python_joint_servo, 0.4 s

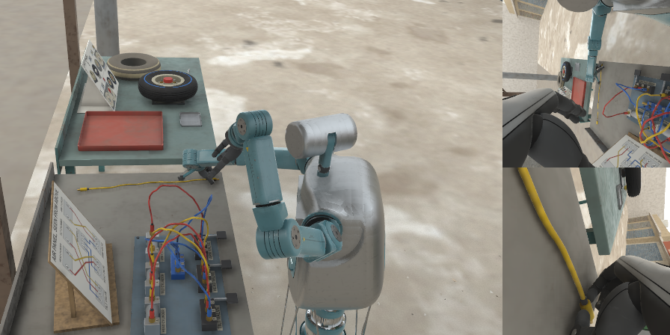R joints 75 37 -67 38 27 -102 65, 508 -555 840, -58 -12 -81, 19 -98 1, 5, tips 17 33 106, 18 61 107, 6 44 74. L joints 149 54 -70 83 125 -102 -49, 387 277 1392, 58 5 -81, 0 100 6, 96, tips 15 12 123, 21 -106 124, 4 -106 125. Torso joints 265. Base. Camera 197 1617 2153, 6 -87 -49, -99 -11 7
right.servo_j([1.303, 0.639, -1.167, 0.658, 0.469, -1.776, 1.132])
right.gripper.move(0.005)
right.move_thumb(0.017, 0.033, 0.106)
right.move_index(0.018, 0.061, 0.107)
right.move_middle(0.006, 0.044, 0.074)
left.servo_j([2.595, 0.951, -1.221, 1.455, 2.184, -1.773, -0.853])
left.gripper.move(0.096)
left.move_thumb(0.015, 0.012, 0.123)
left.move_index(0.021, -0.106, 0.124)
left.move_middle(0.004, -0.106, 0.125)
torso.move(0.265)
base.move(0.000, 0.000, 0.000)

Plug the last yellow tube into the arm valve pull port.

right.servo_j([1.300, 0.632, -1.168, 0.644, 0.473, -1.768, 1.127])
right.gripper.move(0.000)
right.move_thumb(0.018, 0.039, 0.104)
right.move_index(0.019, 0.054, 0.105)
right.move_middle(0.006, 0.043, 0.073)
left.servo_j([2.596, 0.947, -1.222, 1.452, 2.183, -1.773, -0.853])
